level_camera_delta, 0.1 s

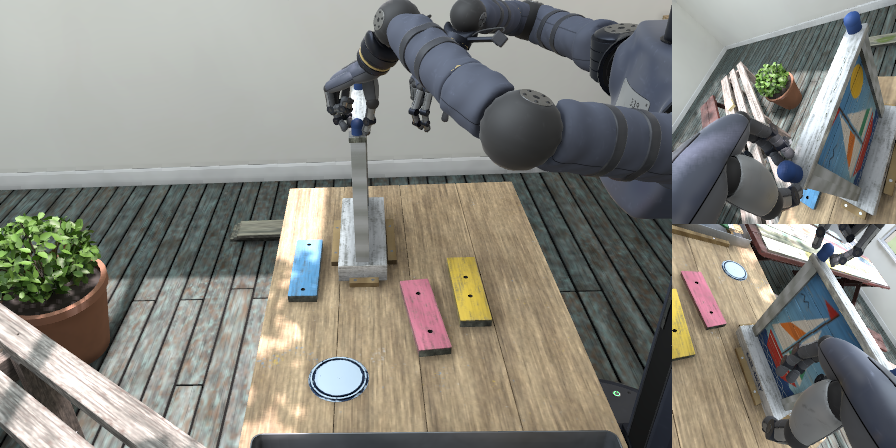R 181 517 1224, 0 100 0, -79 0 -62, 47, tips 15 16 124, 24 78 126, 6 78 125, -10 40 66, -21 39 60. L 13 439 1037, 0 100 0, 75 0 -66, 29, tips 15 -25 124, 24 -69 126, 6 -68 125, -10 -40 65, -22 -40 58. Base. Camera 779, -3 53 85, 100 5 0

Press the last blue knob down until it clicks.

R500500500500500500501t500501500i500500500m500500500r500500500l500500500 L501493500500500500501t500500500i501500500m500500500r500500500l501500501 B500500500
